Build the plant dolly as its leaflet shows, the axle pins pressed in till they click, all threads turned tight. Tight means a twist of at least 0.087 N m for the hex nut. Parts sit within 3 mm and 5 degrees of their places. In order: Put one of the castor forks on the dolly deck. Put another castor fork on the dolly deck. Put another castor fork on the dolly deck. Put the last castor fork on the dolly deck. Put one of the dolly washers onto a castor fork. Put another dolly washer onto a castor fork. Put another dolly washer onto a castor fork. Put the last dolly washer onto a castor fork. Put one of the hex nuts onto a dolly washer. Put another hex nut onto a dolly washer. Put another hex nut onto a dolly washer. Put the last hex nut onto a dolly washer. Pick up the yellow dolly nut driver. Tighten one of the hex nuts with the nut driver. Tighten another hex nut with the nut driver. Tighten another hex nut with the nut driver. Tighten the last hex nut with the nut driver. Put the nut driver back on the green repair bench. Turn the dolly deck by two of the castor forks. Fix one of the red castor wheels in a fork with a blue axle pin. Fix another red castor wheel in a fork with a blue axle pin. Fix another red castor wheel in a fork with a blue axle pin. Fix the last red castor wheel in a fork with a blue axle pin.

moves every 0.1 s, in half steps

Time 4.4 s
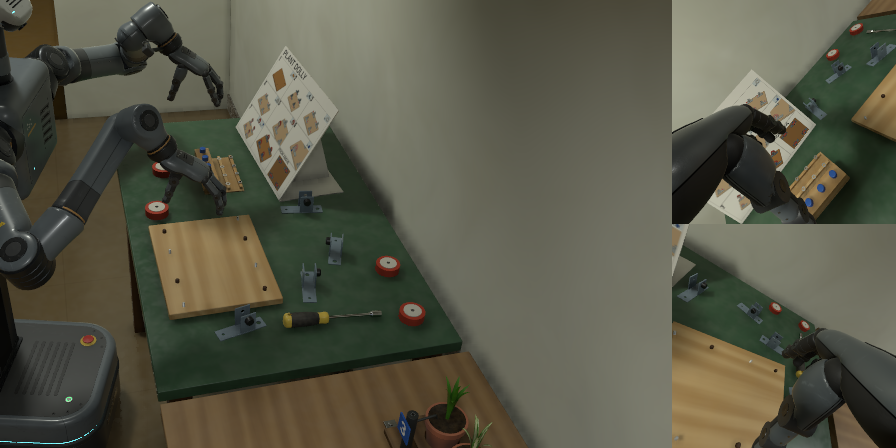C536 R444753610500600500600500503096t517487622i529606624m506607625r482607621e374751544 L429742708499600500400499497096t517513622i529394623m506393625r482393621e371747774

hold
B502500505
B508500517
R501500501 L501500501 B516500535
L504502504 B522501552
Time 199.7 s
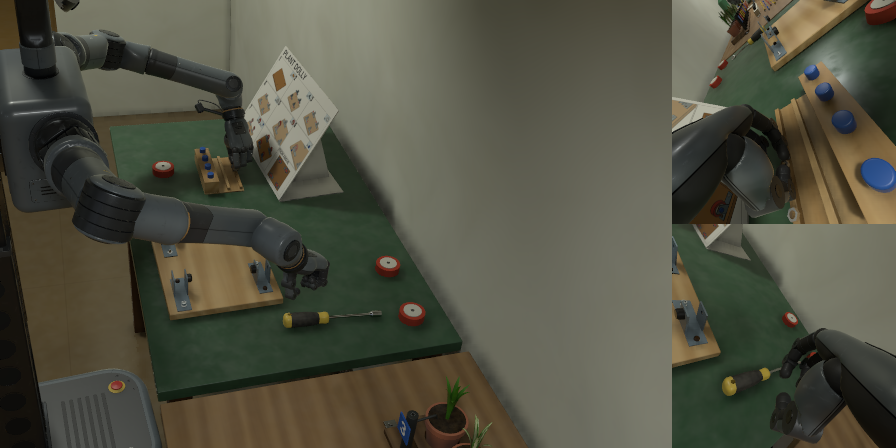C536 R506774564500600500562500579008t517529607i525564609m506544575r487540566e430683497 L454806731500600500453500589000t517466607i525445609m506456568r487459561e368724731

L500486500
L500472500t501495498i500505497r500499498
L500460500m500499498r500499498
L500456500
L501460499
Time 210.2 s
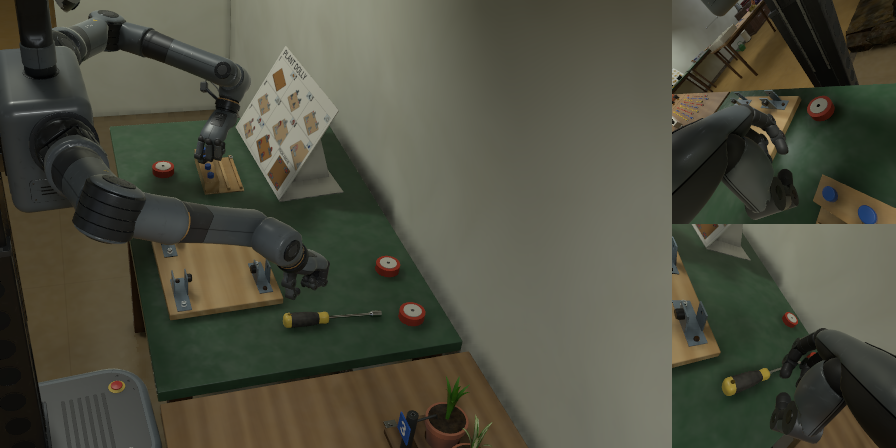C536 R506774564500600500562500579008t517529607i525564609m506544575r487540566e430683497 L442780699500600500528500596008t517471608i525436609m506457575r487460566e369712733

L520516609500450500500
L522528605500450500500
L520540601500450500500
L519546599501450499500
L519546596501452499500
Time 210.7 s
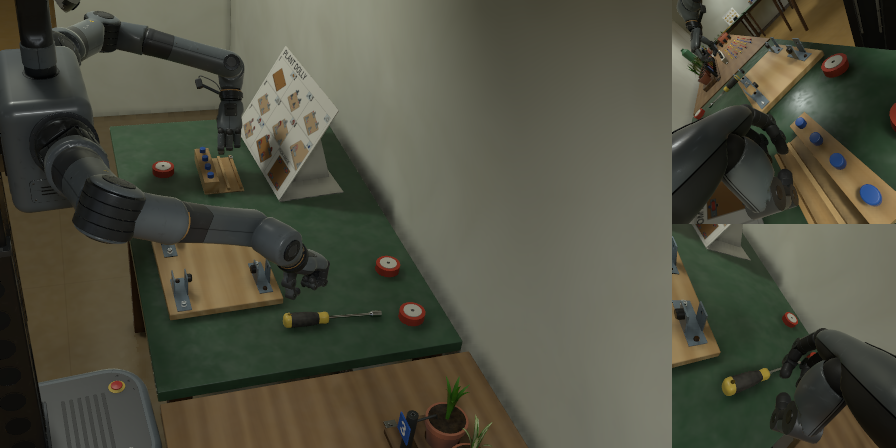C536 R506774564500600500562500579008t517529607i525564609m506544575r487540566e430683497 L448789727500600499481501598008t517471608i525436609m506457575r487460566e365713734

L518544589501454499500
L516542576503460500500
L512530558503470500500e516510496
L508520537501480499500
L506508517
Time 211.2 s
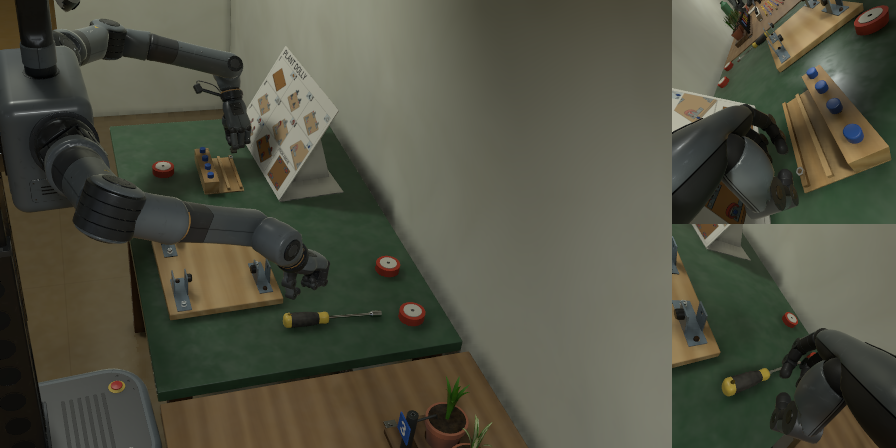C536 R506774564500600500562500579008t517529607i525564609m506544575r487540566e430683497 L451798743500600500454500589008t517471608i525436609m506457575r487460566e369717732

hold
L501500499500500500500
L500500500
hold
L500502500
L497514497
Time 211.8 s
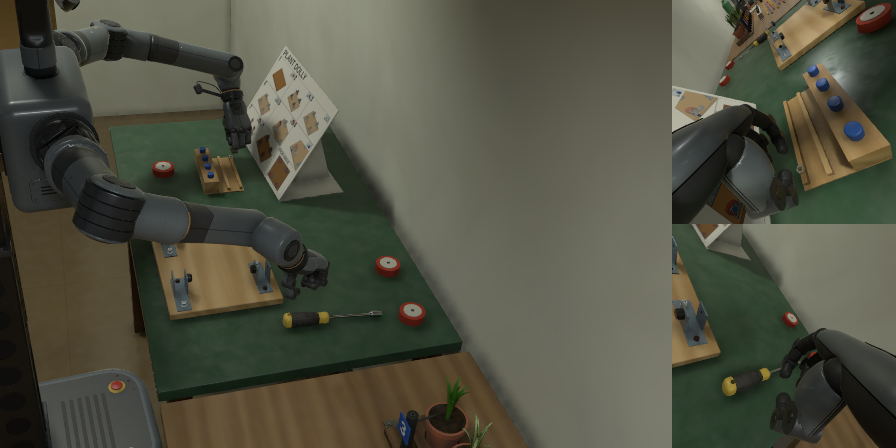C536 R506774564500600500562500579008t517529607i525564609m506544575r487540566e430683497 L451798744500600499453500589008t517471608i525436609m506457575r487460566e369718732

L496528493500502500500
L496534493
L497532497
L499522499
L500512500
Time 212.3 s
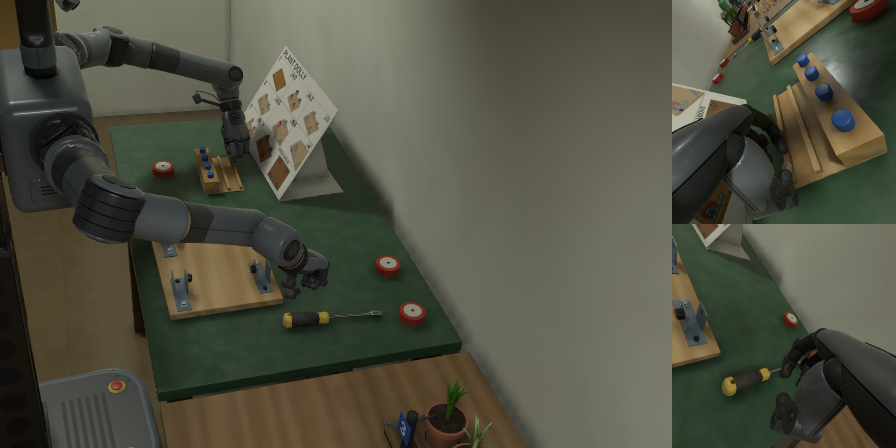C536 R506774564500600500562500579008t517529607i525564609m506544575r487540566e430683497 L450805742500600499454500589008t517471608i525436609m506457575r487460566e370722731

L500506500
hold
hold
Lt500495500i500505500
hold
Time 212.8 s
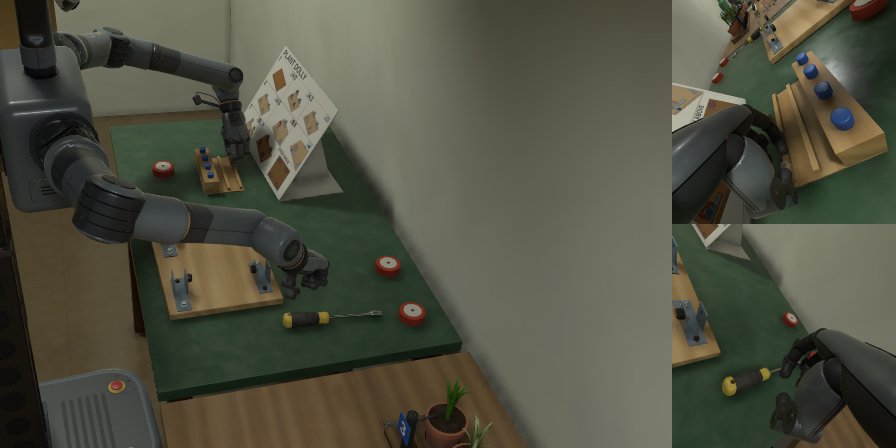C536 R506774564500600500562500579008t517529607i525564609m506544575r487540566e430683497 L450806742500600499454500589005t517469608i525439609m506457575r487460566e371722731

Li500505500
Lt500498500i500505500
Li500505500
L500502500t500498500i500505500
Lt500501500i500500499
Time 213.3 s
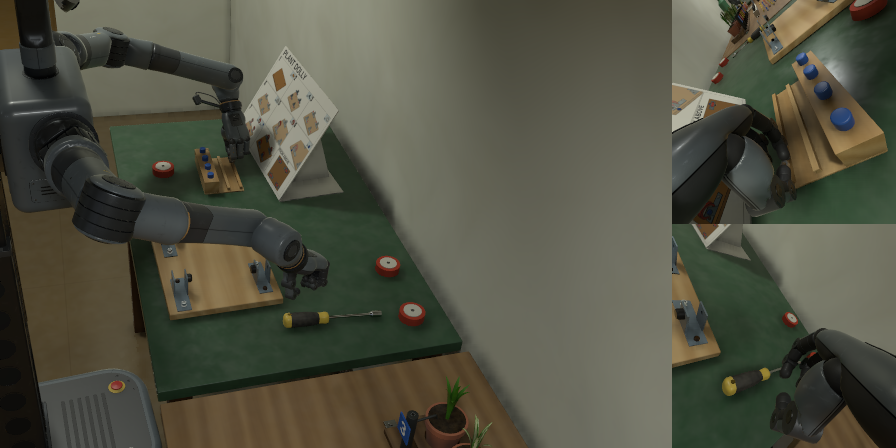C536 R506774564500600500562500579008t517529607i525564609m506544575r487540566e430683497 L450806742500600499454500589000t517466608i525445609m506457575r487460566e371722731

Lt500498498i500502498m500500498r500500499
Lm500500497r500500497
Lt501496499i500503499m500500497
Lm500500497r500500497
Lm500500497r500500497
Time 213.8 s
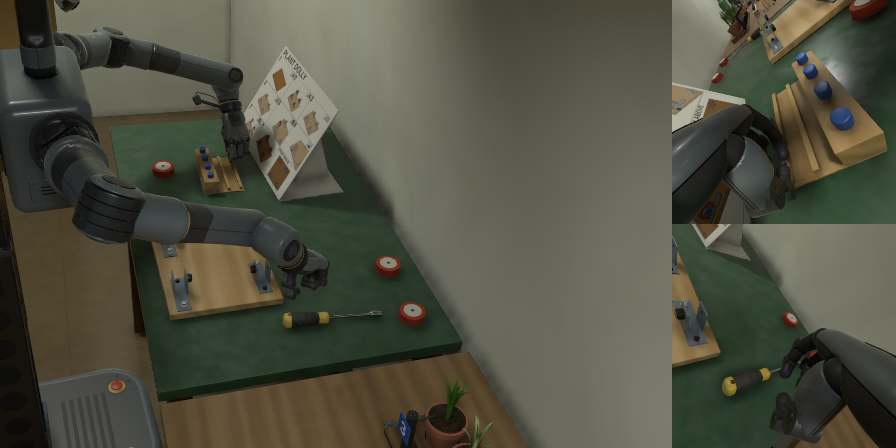C536 R506774564500600500562500579008t517529607i525564609m506544575r487540566e430683497 L450806742500600499454500589000t517466607i525445608m506457571r487460563e371722731

Lm500500497r500500497
L500496500m500500497r500499498
L500490500
L500480500t500497499i499504498m500499498r500499499
L500466500
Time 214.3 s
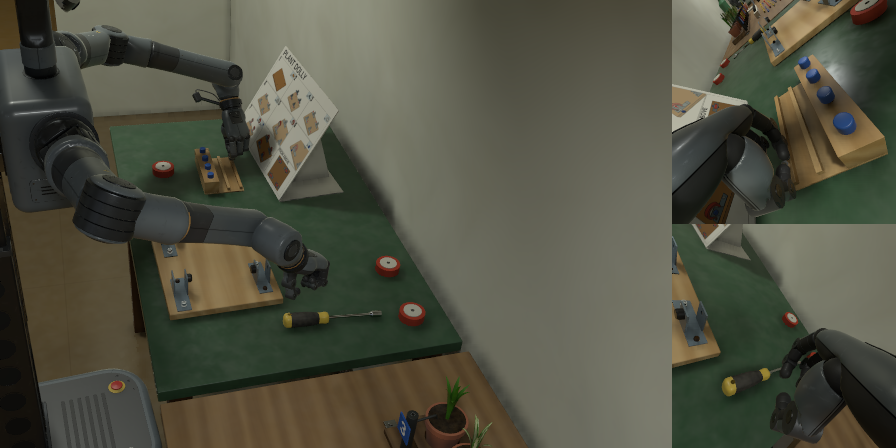C536 R506774564500600500562500579008t517529607i525564609m506544575r487540566e430683497 L450803742500600500454500589000t517465607i525445609m506456567r487459560e370721731

L500458500t500496499i499505498m500499498r500499498
L500456500
L500466500t501495498m500500498r500499498
hold
hold
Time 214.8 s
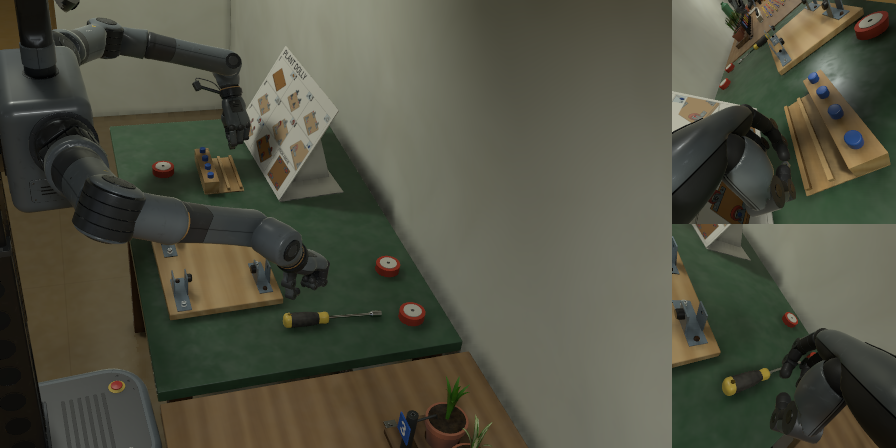C536 R506774564500600500562500579008t517529607i525564609m506544575r487540566e430683497 L450795742500600500454500589000t517466608i525446609m506455565r486457557e367717733

L500500500
hold
L501496490500494500500
L504492473501482499500
L509486449501466499500
L510478425500448500500e446452511
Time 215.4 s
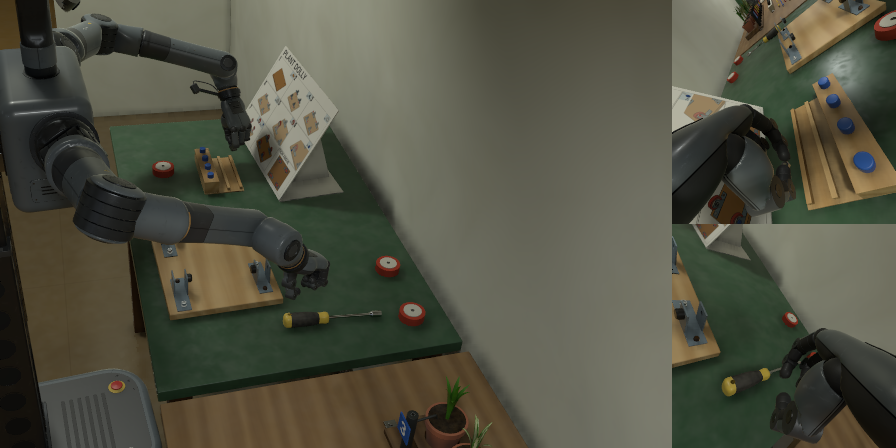C536 R506774564500600500562500579008t517529607i525564609m506544575r487540566e430683497 L452794737500600500443500582000t517466608i525446609m506456564r486457557e362714734

L511478414500442500500
L512482418499446499500
L513486422499450499500
L513490425499452499500
L510496425499452499500e483520497
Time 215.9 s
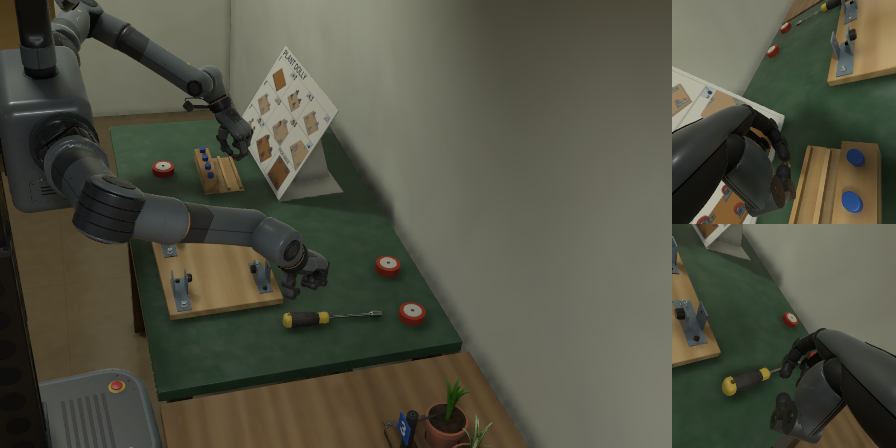C536 R506774564500600500562500579008t517529607i525564609m506544575r487540566e430683497 L455789716499600501410499545000t517466608i525446609m506456564r486457557e353704735

L509500424499454499500e483550494
L513502417499448499500e489582489
L516502405500436497500e506610477
L519506400500428497500
L522512397500426497500
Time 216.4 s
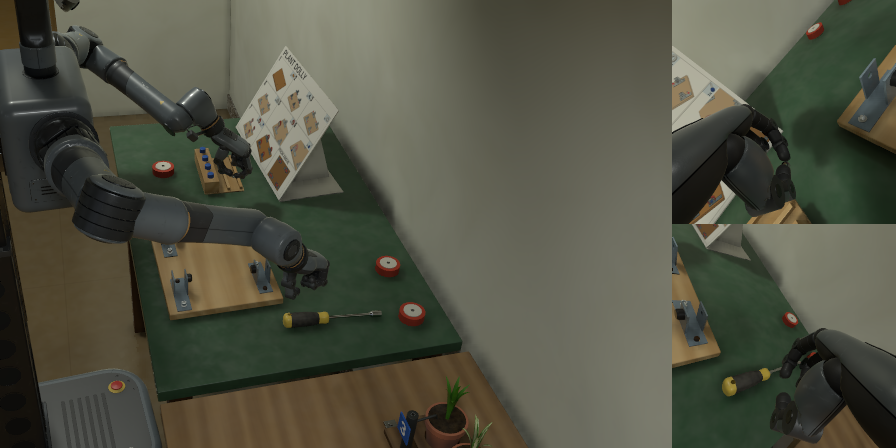C536 R506774564500600500562500579008t517529607i525564609m506544575r487540566e430683497 L457790694499600499400499500000t517466608i525446609m506456564r486457557e353727730

L519522400501428499500
L516526408501434499500
L513522422501446499500e570576428
L507516442501462501500
L504510468501478501500
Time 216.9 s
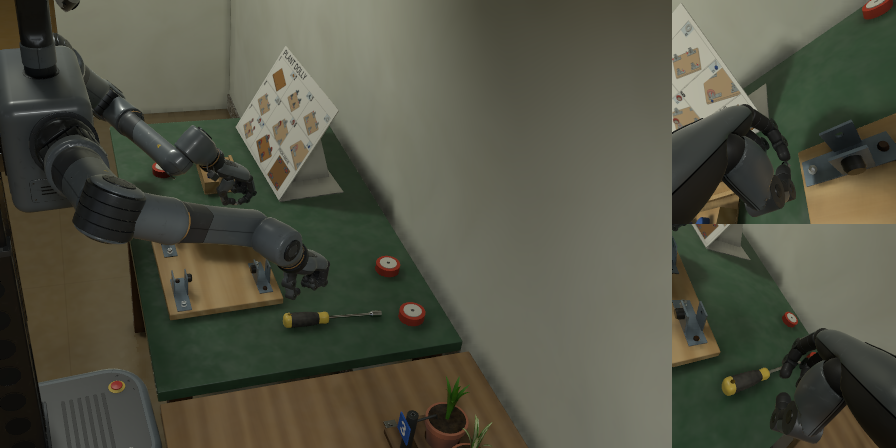C536 R506774564500600500562500579008t517529607i525564609m506544575r487540566e430682497 L461795670501600499417500445000t517466608i525446609m506456564r486457557e370752713

L502506487
hold
L500500500500500500500
L500500500
L501506496
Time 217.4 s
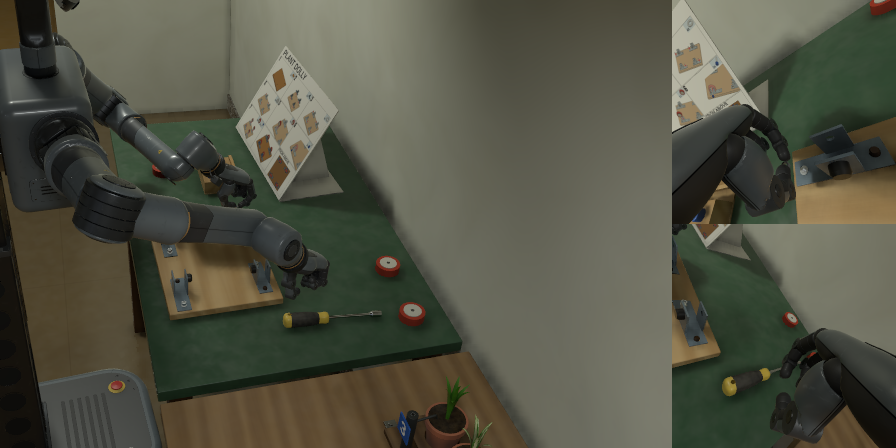C536 R506774564500600500562500579008t517529607i525564609m506544575r487540566e430683497 L462796667500600500421500439000t517466608i525446609m506456564r486457557e371754710

L503514492
L504520490
L503520492
L503514494
hold
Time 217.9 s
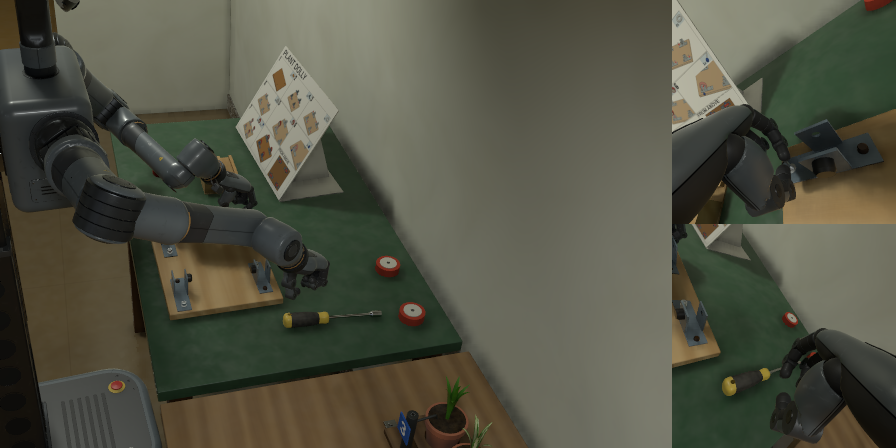C536 R506774564500600500562500579008t517529607i525564609m506544575r487540566e430683497 L463800665500600500421500439000t517466608i525446609m506456564r486457557e372755708

L500502500
hold
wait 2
L500502500
L500504500
L500504500
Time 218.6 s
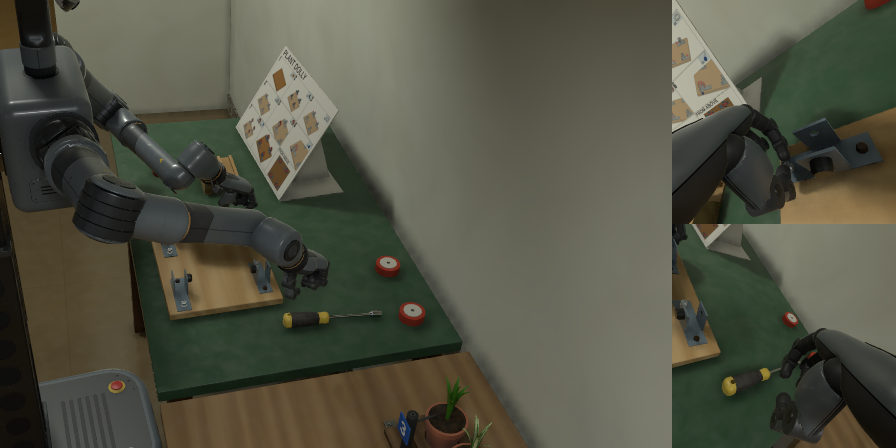C536 R506774564500600500562500579008t517529607i525564609m506544575r487540566e430683497 L463801665500600500421500439000t517466608i525446609m506456564r486457557e372755708

L500504500
hold
L499502499
L499502499
L500502500500508500500
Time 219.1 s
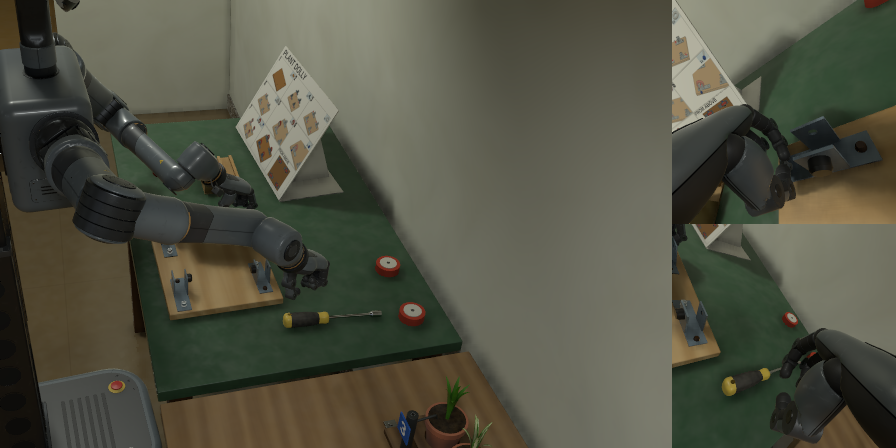C536 R506774564500600500562500579008t517529607i525564609m506544575r487540566e430683497 L463801665500600500421500439000t517465608i525445610m506456564r486457557e372756708

L500502500500522500500
L500502500500532500500
L500502500500534500500
L500500500500534500500
L500502500500534500500
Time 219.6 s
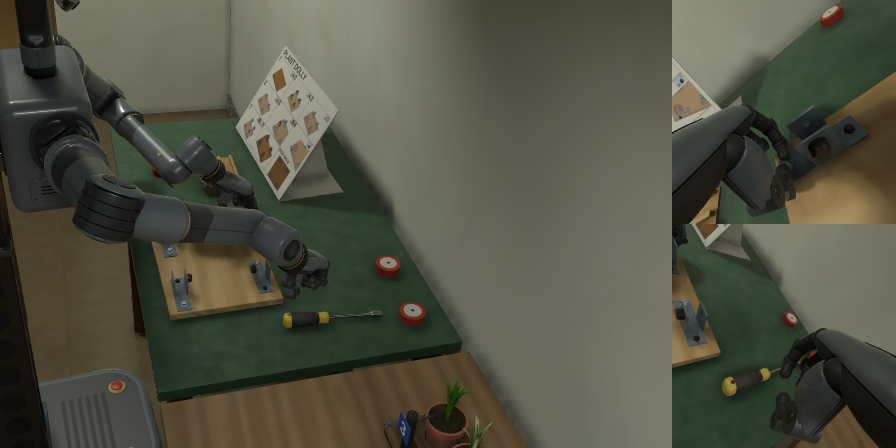C536 R506774564500600500562500579008t517529607i525564609m506544575r487540566e430683497 L463801665500600500406500465000t517465607i525445610m506456564r486457557e369751714

L500502500500534500500
L500500500500536500500
L500500500499536501500i499506496m500499499r500500499
L500500500499534501500
L500500500500534500500
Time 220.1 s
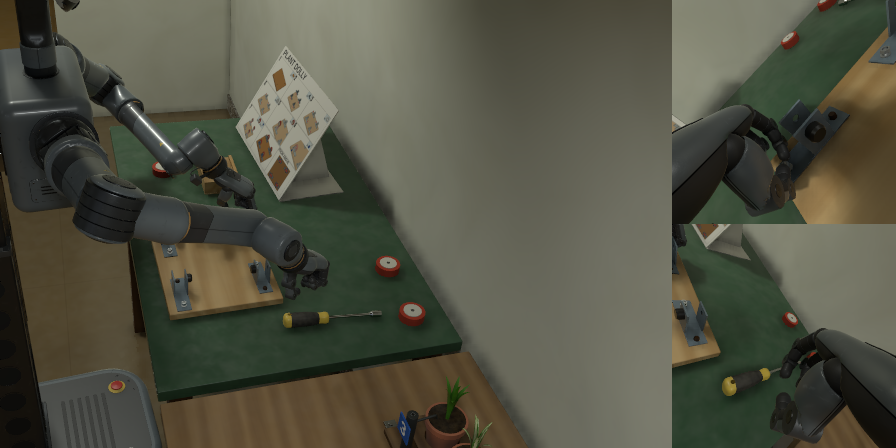C536 R506774564500600500562500579008t517529607i525564609m506544575r487540566e430683497 L463802665500600500400500498000t517465607i525445609m506455563r486457556e367744720

L501500499501534499500
L500500500500526500500
L500500500500512500500
hold
L500500500500500500500
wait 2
Lt501498499i500503498
Lt499500500i500501500
Lt500501500i500499500
Lt500502500i500498500
Lt500503500i500497500
